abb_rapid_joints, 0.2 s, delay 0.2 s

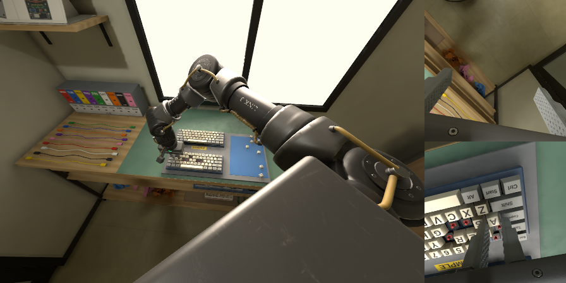R joints 95 2 -132 82 -53 2 -150, 570 -107 835, 12 -8 -99, 62 78 1, 17. L joints -19 136 23 110 -69 39 134, 432 450 1195, 0 0 -100, 0 100 0, 110. Torso joints 765. Head -33 50. Camera 115 -41 1457, 54 -35 -77, -54 -84 0
T_ROB_R: MoveAbsJ [94.6,1.9,-131.5,81.6,-53.1,2.4,-150.4], vmax, fine, tool0;
T_ROB_R: g_MoveTo 17.3;
T_ROB_L: MoveAbsJ [-19.0,136.5,22.5,109.5,-69.1,39.0,134.3], vmax, fine, tool0;
T_ROB_L: g_MoveTo 110.0;
Set_torso [765.2];
Set_head [-32.6,50.1];

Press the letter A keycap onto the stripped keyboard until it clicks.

T_ROB_R: MoveAbsJ [94.8,2.1,-131.5,81.9,-53.2,2.5,-150.4], vmax, fine, tool0;
T_ROB_R: g_MoveTo 28.2;
